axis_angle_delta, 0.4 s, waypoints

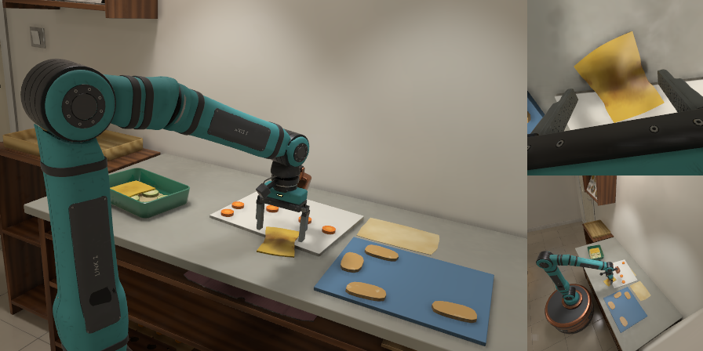R 502 -195 49, 0 0 -100, 7 100 0, 110. Camera -574 -574 600, 87 35 -33, 40 -92 7

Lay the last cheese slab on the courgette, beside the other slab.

position: 0.2 0.1 -3.5; rotation: 0.05 0.10 -0.99 0.5
